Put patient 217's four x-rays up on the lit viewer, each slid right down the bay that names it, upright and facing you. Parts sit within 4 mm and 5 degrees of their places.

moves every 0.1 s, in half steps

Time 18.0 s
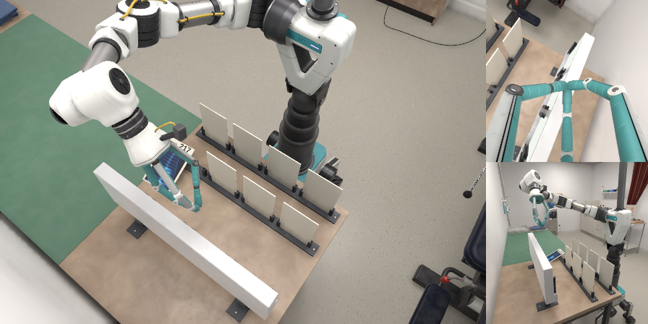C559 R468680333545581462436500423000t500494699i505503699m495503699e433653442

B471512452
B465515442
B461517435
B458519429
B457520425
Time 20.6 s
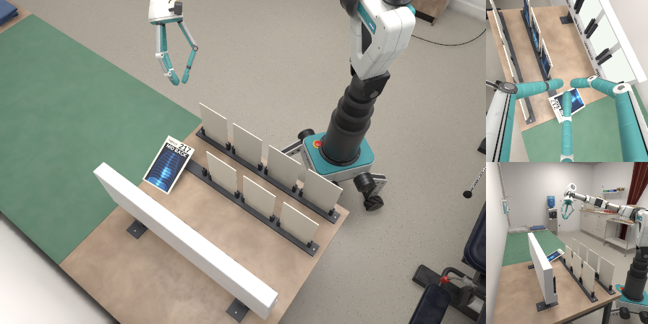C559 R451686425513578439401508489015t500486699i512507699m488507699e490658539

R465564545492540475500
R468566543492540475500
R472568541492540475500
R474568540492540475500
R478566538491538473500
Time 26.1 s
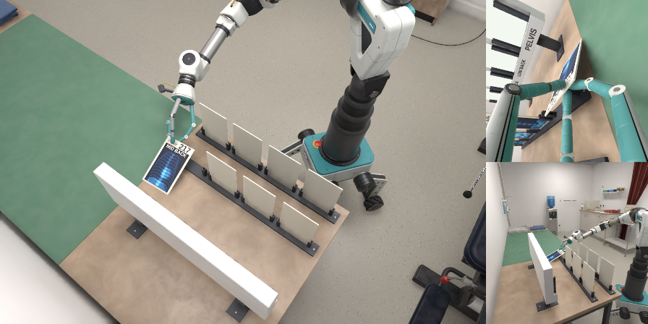C559 R435765430482533408519593530005t500491700i507505700m492505700e503725566

Ri495496500
Rt500510497i492494496m510494497
Rt500519493i483489490m521489491
Rt500524490i476485485m527485487
Rm525485487
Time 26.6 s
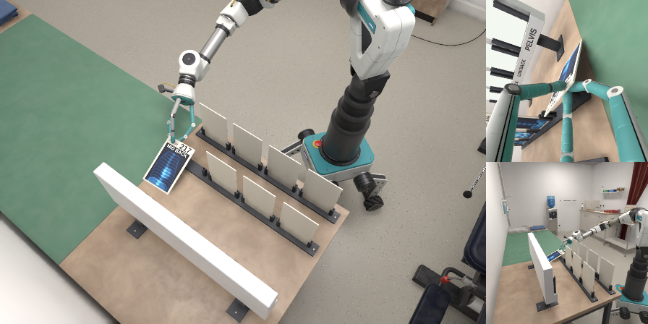C559 R435765430482533408519593530000t500493699i503504699m495504698e503725566

Rt500521491i476484486
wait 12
R502498500
hold
hold
R502486498504500496500
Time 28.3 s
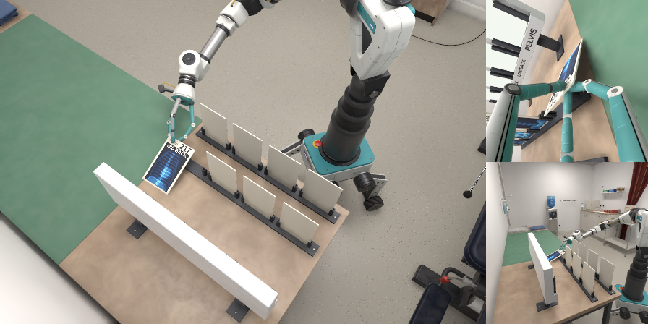C559 R435765430482533408519593530000t500494699i503504699m495504698e504725566

R500476496509500493500
R499458492515500489500e460412496
R499448490521500488500e451386487
R495440487526500484500
R495438487528500483500t500521491
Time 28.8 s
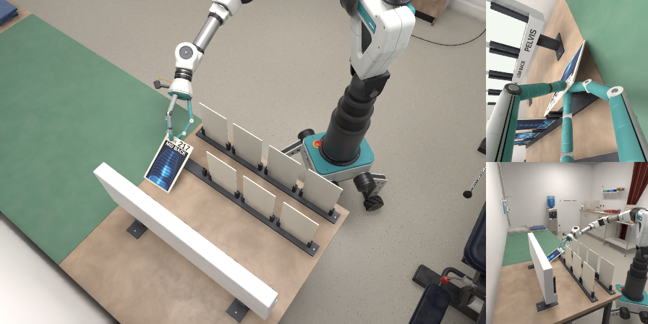C559 R435759429485544411525588539000t500494699i502504699m495504698e496708565

R491438487530498483500
R491438485530498483500
R490440483530500483500
R490442481530500483500
R488442479530500483500
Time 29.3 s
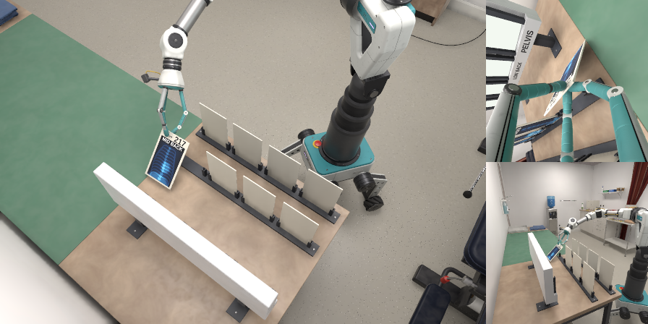C559 R433748426492562422536575556000t500494699i502504699m495504698e489684555

R488444477530500483500
R486446475528500483500
R487448473528500483500
R487450471528500483500
R487452471528500485500
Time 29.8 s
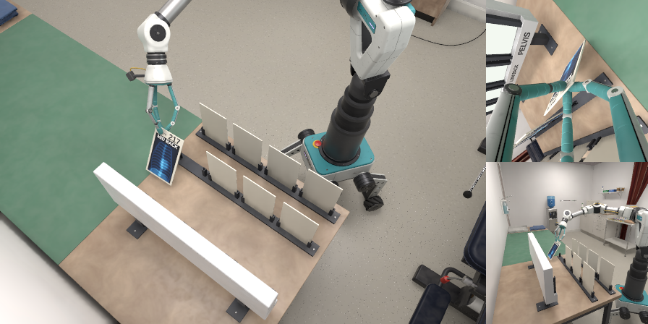C559 R430739422501576435544558569000t500494699i502504699m495504698e488670537

R488460475523500486500
R492468479517500490500
R497480488511500495500
R501488494
hold
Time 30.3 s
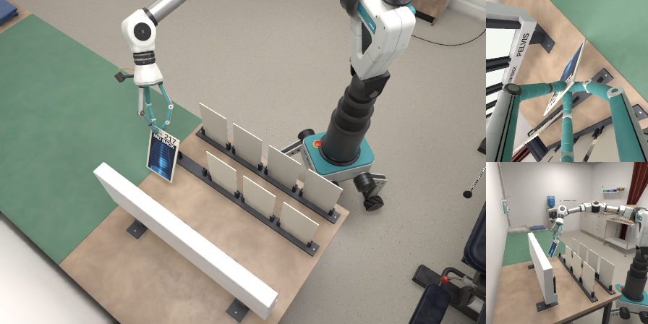C559 R428734419507583445547546575000t500494699i502504699m495504698e488667523

hold
hold
R502496498
R504488498
R504474498e505500490
R504456498e509494487
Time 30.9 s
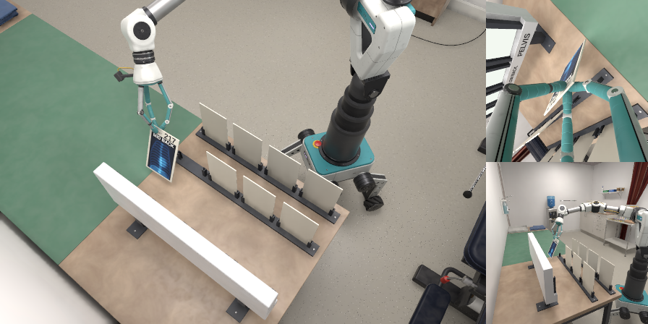C559 R428733419507583445547546575000t500494699i502504699m495504698e489666522

R504440500e512486483
R506436501e512484481
R504444500e512482481
R504450500e512482481
R504454498e514478477
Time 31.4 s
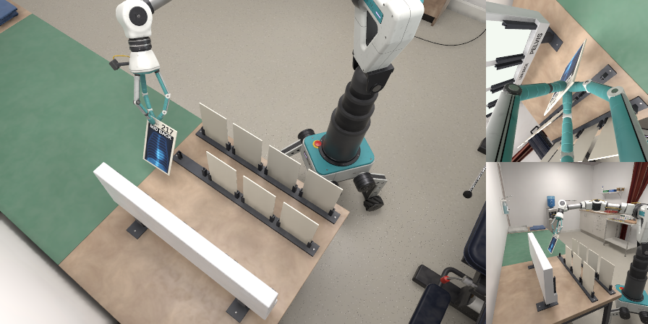C559 R428721419507583445547546575000t500494699i502504699m495504698e491661520

R504450498e515474475
R504448498e515472475
R504452500e514472477
R502448500e515468475
R504448498e515468475
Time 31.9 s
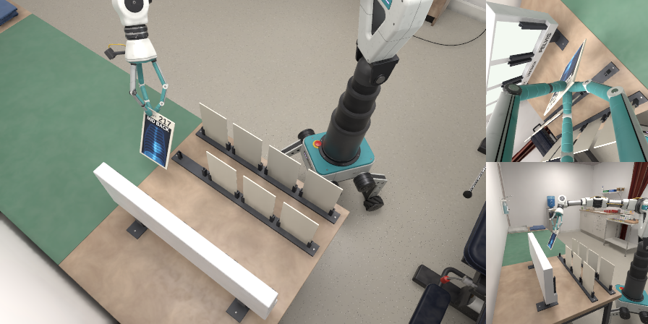C559 R428711419507583445547546575000t500494699i502504699m495504698e494654517

R504446498e513466473
R504446498e513466473
R504446500e513464473
R504448500e513462473
R504456498e513464475
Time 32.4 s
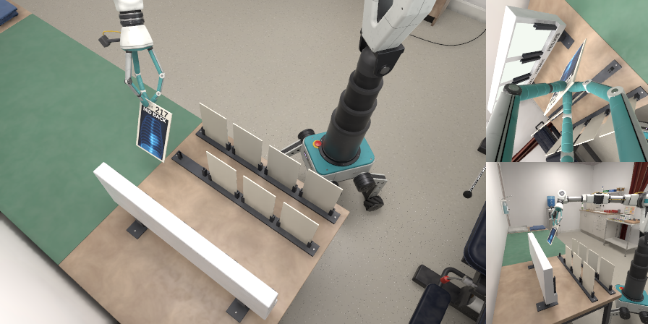C559 R428700419507583445547546575000t500494699i502504699m495504698e496646513

R504466500e508474479
hold
hold
hold
hold
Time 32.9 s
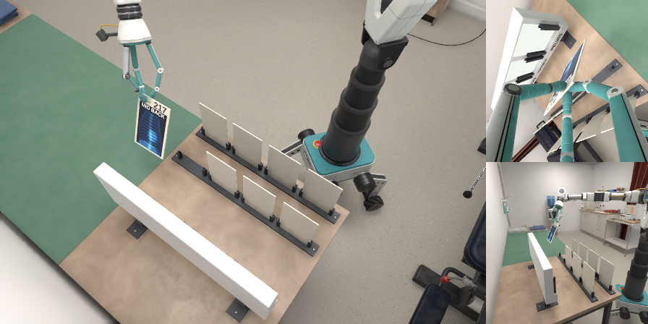C559 R428697419507583445547546575000t500494699i502504699m495504698e497642511

hold
R508490503504494504500
R512484505505488509500
R517478510509478515500
R523472514512470519500
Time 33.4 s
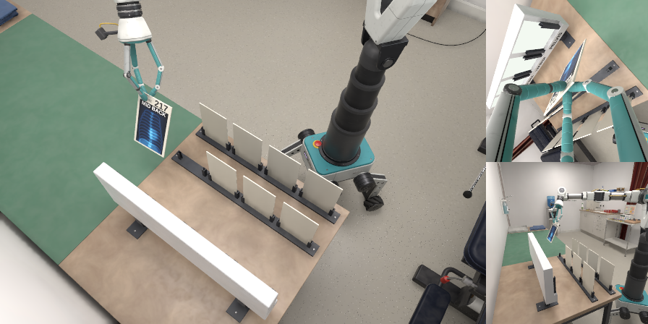C559 R429695420507585447541546579000t500494699i502504699m495504698e497641512

R524468517516464522500
R526468519516462522500
R530470517516462522500
R532472519516460522500
R532472521516460520500
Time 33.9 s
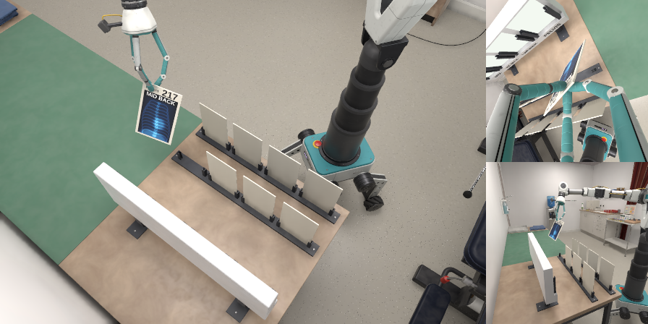C559 R433690424505591459512541591000t500494699i502504699m495504698e497633514

R534472519518460518500
R536474518518458518500
R538476518519458516500
R538476520517458516500
R538478520517458514500
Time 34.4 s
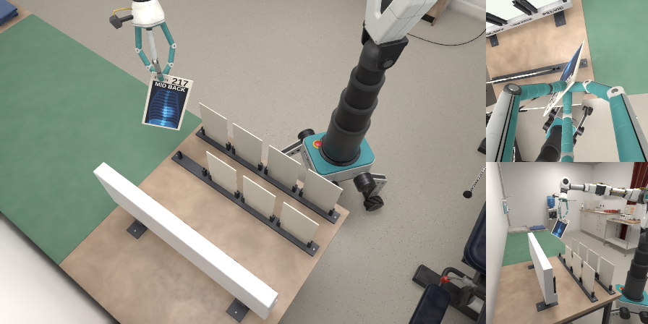C559 R440686429504596472481529594000t500494699i502504699m495504698e497626516

R538478520517458514500
R538480518517456512500
R540482518517456510500
R540482518519456510500
R540484518519456508500
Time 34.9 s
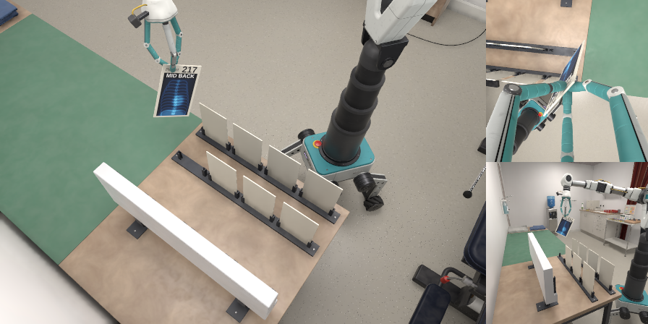C559 R447683434503599484451515586000t500494699i502504699m495504698e498620518

R541484516519456508500
R541486516518456506500e509474493
R541486516518456504500
R541486514518456504500
R541488514520456502500
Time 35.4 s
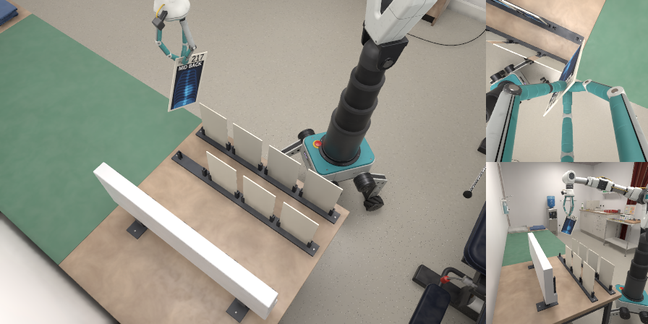C559 R455680439501600498426503567000t500494699i502504699m495504698e500614517

R539488514520456502500
R539490512520456500500
R537492512518456498500
R537492512518456498500
R535492510519458496500
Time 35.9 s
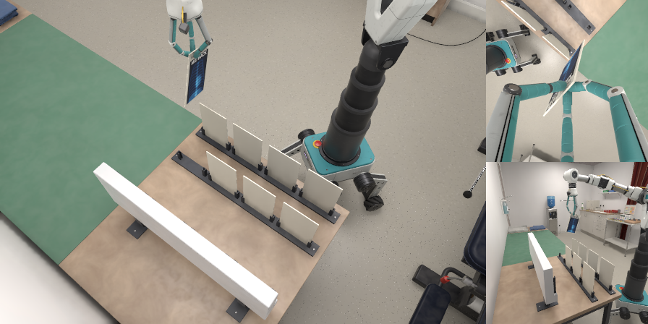C559 R461679442500600510410496544000t500494699i502504699m495504698e502611515

R535494510520458496500
R533494507521458494500
R532494505521456494500
R530494505521456492500
R528496503519458492500
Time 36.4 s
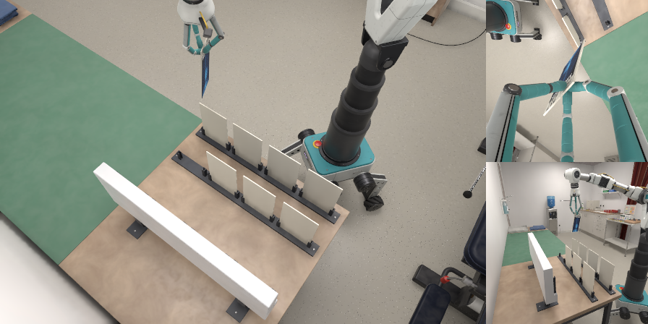C559 R468678445498597524401496511000t500494699i502504699m495504698e504609510

R526498503519458490500
R524498500519460490500
R520498500517466490500e513496469
R516498500515474491500e515492473
R510498499509484495500
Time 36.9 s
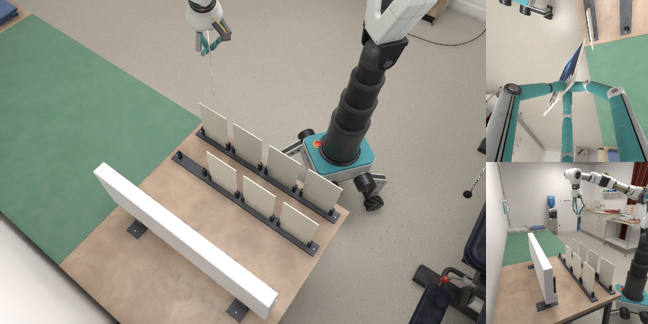C559 R472677446497593536401503484000t500494699i502504699m495504698e506608504

R506498499
hold
hold
hold
hold
B503499506
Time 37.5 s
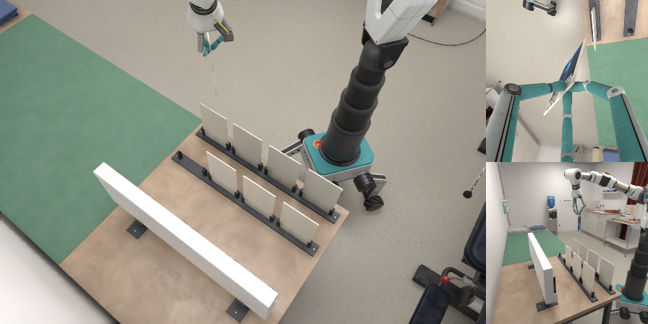C559 R472677446497593537402504481000t500494699i502504699m495504698e507608503

B509499517
B515499529
B521499540
B526498550
B531498558
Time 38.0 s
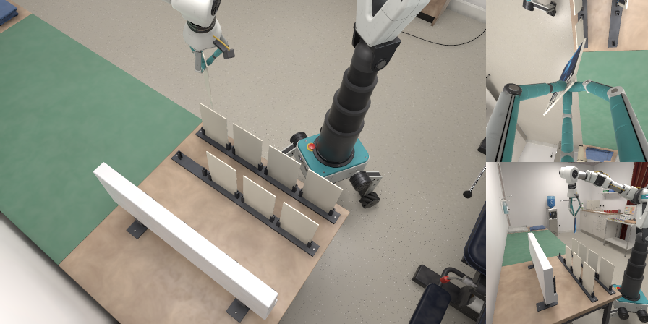C559 R469677428493593536405504469000t500494699i502504699m495504698e497608488

B535498565
B538498571
B540498576
B541499578
B540499577
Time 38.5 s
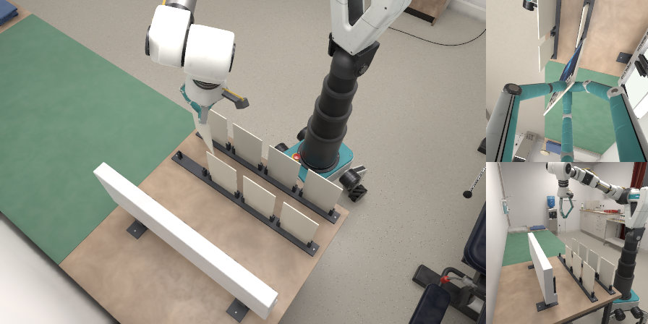C559 R470677387483593533417505445000t500494699i502504699m495504698e481608452

B539499574
B537499571
B534498565
B530498558
B526498549
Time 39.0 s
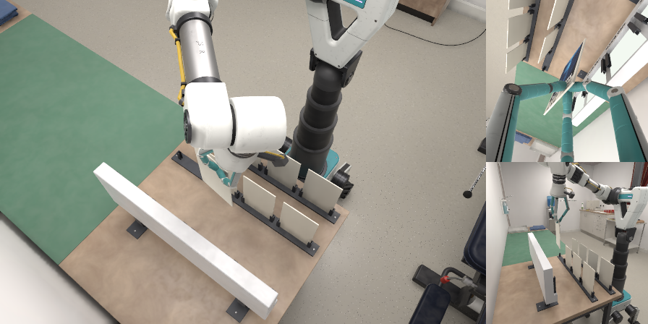C559 R483678349475593528434505425000t500494699i502504699m495504698e476608415

B520499539
B514499528
B508499516
hold
hold
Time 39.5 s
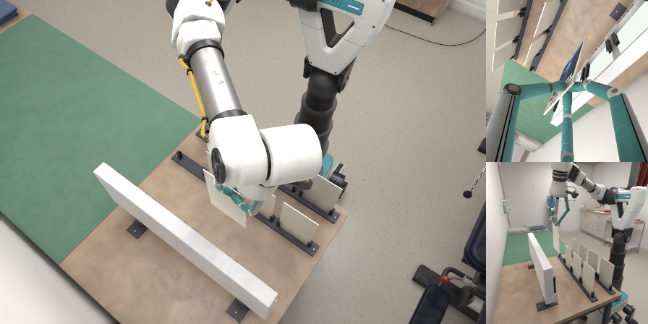C559 R489677337473593525441505419000t500494699i502504699m495504698e476608402

hold
hold
hold
hold
hold
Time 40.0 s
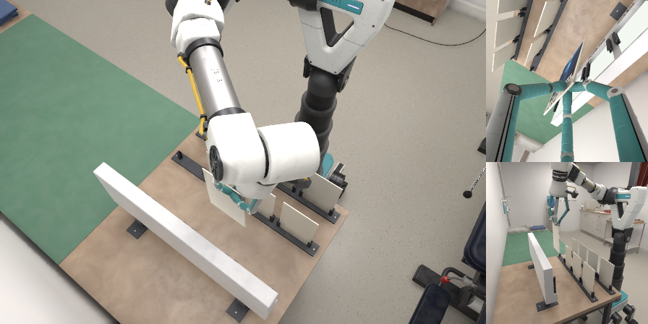C559 R489677337473593525441504420000t500494699i502504699m495504698e476608402

R497500490
R488502477
R478504460500498502500
R473506449
R468508442500496504500
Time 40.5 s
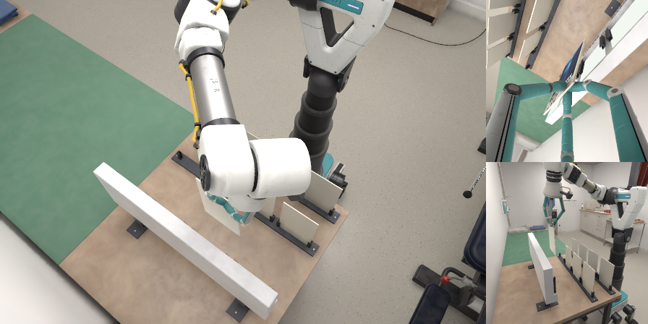C559 R485678331472593525441504419000t500494699i502504699m495504698e480611399

R468506441
R471506449500498504500
R478504460500498504500
R488502477
hold
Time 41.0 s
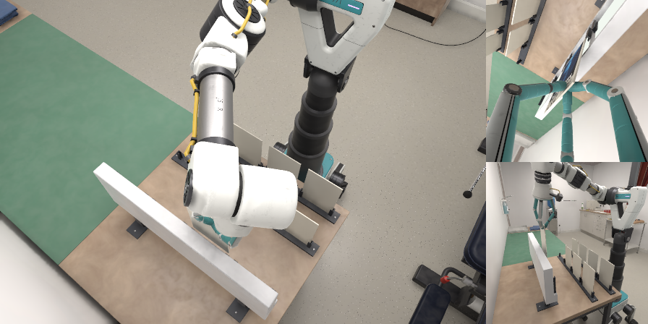C559 R479680322471592525442504418000t500494699i502504699m495504698e491619393

hold
hold
hold
hold
hold
R504498504
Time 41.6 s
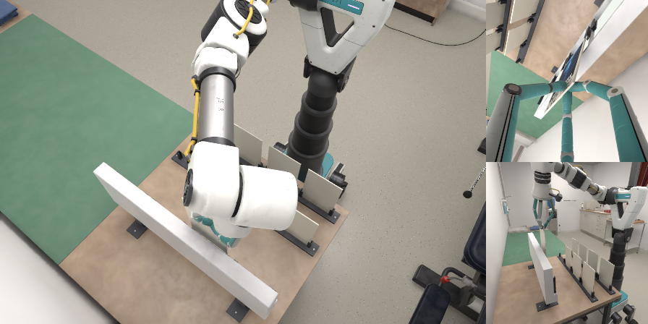C559 R479680321470592525443503418000t500494699i502504699m495504698e491619393

hold
R506498505
hold
hold
hold
R500504502500500502500
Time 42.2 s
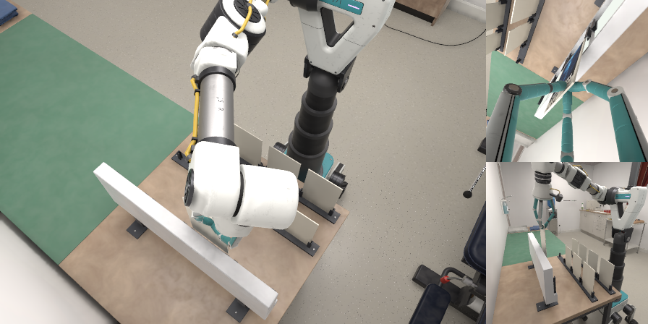C559 R479680322470592525443503418000t500494699i502504699m495504698e491618393

R496510500
R496514500500500504500
R500516500
R502516502
R504516502
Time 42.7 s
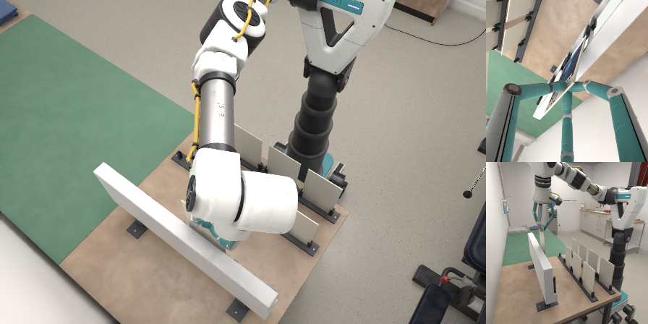C559 R478683321468592525443502418000t500494699i502504699m495504698e491620393

R504514502
R504516502
R504524502
R504532504
R504544502
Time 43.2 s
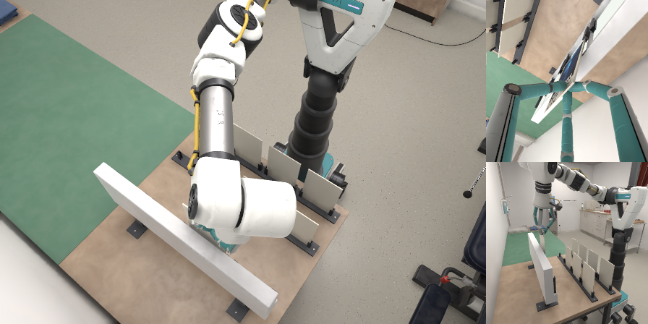C559 R478688321468592525443502418000t500494699i502504699m495504698e489622392

R502552502
R504558502
R504558502
R504558502
R504554502
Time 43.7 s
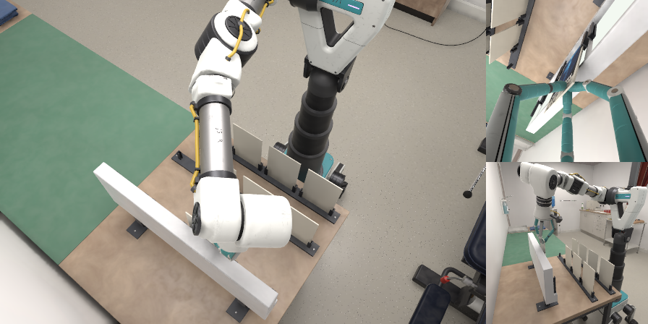C559 R478700321468592525443502418000t500494699i502504699m495504698e487627392

R504544502
R504530502
R502516502
hold
hold
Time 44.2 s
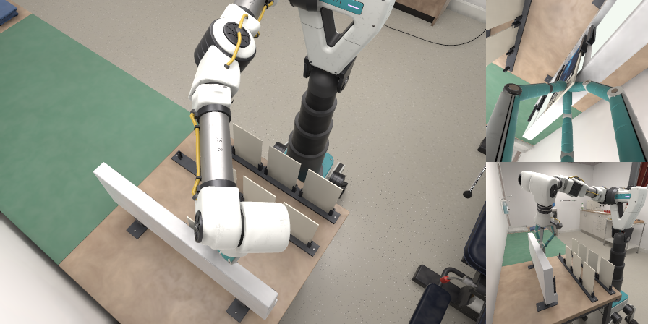C559 R478706321468592525443502418000t500494699i502504699m495504698e487630392

R504498502
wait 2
Rt500511496i488492494m513492494
Rt500501500i500500501m500500501
Rt500499500i501500500m499500500
Rt500499500i501500500m499500500
Rt500498499i501500499m499500499
Rt500498499i502501499m498501499
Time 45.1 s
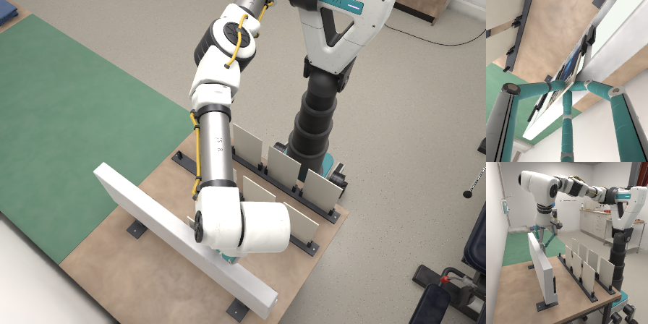C559 R478706321468592525443502418004t500491699i504505699m493505699e487630392

Rt500491500i511505500m493504500
Ri511504501
Rt500495501m495503501
hold
Rm498500501
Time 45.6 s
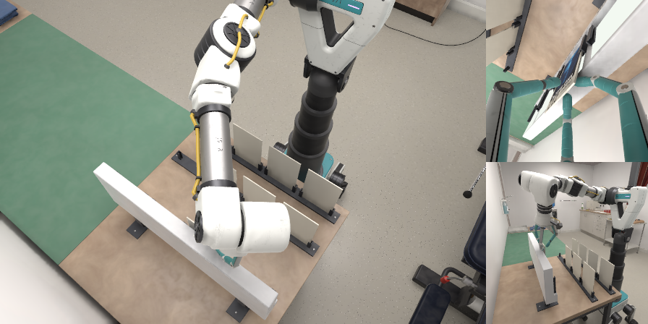C559 R478706321468592525443502418023t500482699i515509700m486509699e487630392

R504496502
R504494502m499500500
hold
R502484502
R502470502
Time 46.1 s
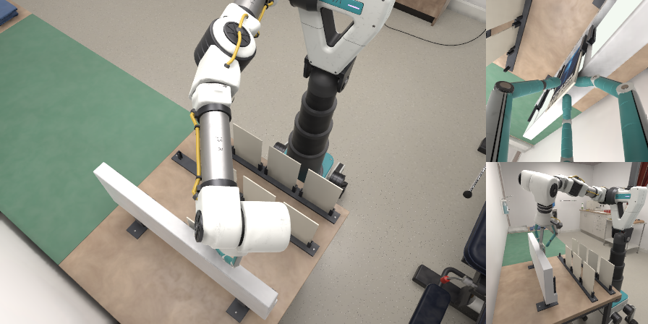C559 R478705321468592525443502418023t500482699i516509700m484509699e487630392

R505446507
R511424513
R527424535500500498500
R548444565498500498500
R560476588495500491500e414438552
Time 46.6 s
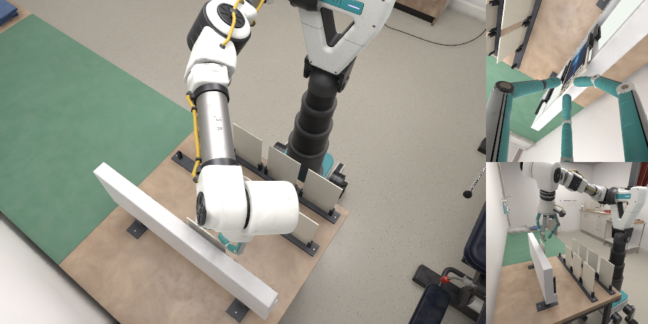C559 R481693325469592524443502418023t500482699i516509700m484509699e482620395

R562502601488502483500
R552520600481502472500
R539530588475502465500
R528536579474502461500
R523538571474504461500
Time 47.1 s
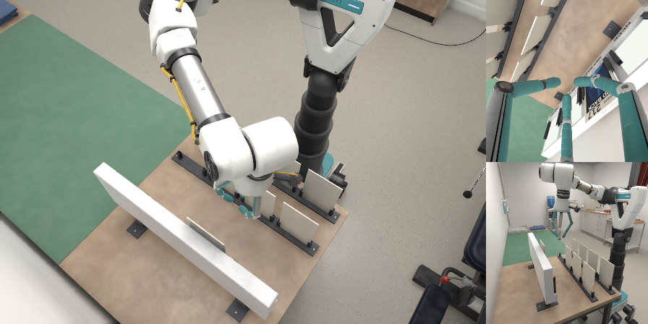C559 R492697343485598511443500418023t500482699i516509700m484509699e458614411

R521538568474504459500
R522538566472502459500
R522538566472502461500
R522540566472502461500e406560613
R522542564472502461500e416566616
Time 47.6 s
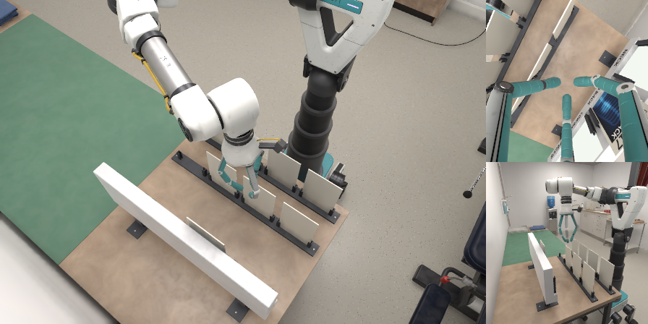C559 R497705354509599493441500419023t500482699i516509700m484509699e436623432

R522542564472502461500e423568623
R522542566472502461500
R522542566472502461500
R518552560475502465500
R516570546481502472500
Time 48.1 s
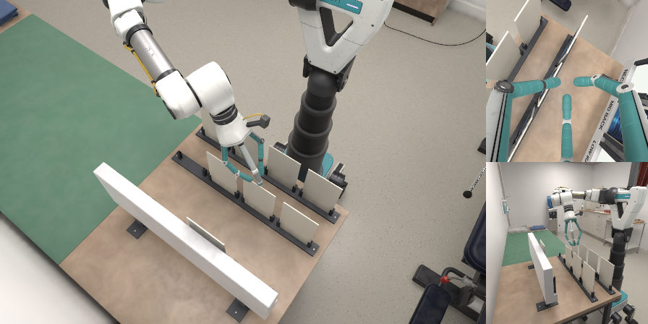C559 R503713366535590473440499420023t500482699i516509700m484509699e423638457

R511578531488500481500
R509572515
R505552507
hold
hold
